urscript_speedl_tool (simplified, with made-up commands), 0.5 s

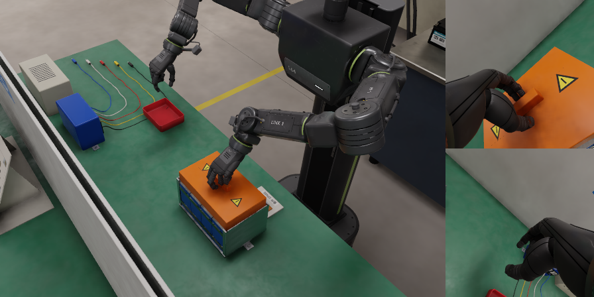R -187 788 1073, 0 100 0, -80 0 -61, 21, tips 13 16 105, 13 62 105, 5 36 62, -9 34 56, -18 33 50. L -3 882 758, 0 100 -1, 80 1 60, 35, tips 12 -16 105, 20 -63 105, 5 -63 105, -8 -34 56, -18 -33 50. Base. Camera 1055, 0 71 71, 100 0 0

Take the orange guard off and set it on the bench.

right: speedl(in_tool([0.000, -0.001, -0.002, 0.00, 0.00, 0.00]), a=5)
right: rq_move(190)
right: set_thumb([0.000, 0.000, 0.000])
right: set_index([0.000, 0.000, 0.000])
right: set_middle([0.000, 0.000, 0.000])
right: set_ring([0.000, 0.000, 0.000])
right: set_little([0.000, 0.000, 0.000])
left: speedl(in_tool([0.000, 0.000, 0.000, 0.00, 0.00, 0.00]), a=5)
left: rq_move(175)
left: set_thumb([0.000, -0.012, 0.000])
left: set_index([0.000, 0.009, 0.000])
left: set_middle([0.000, 0.009, 0.000])
left: set_ring([0.000, 0.000, 0.000])
left: set_little([0.000, 0.000, 0.000])
set_base([0.000, 0.000, 0.000])
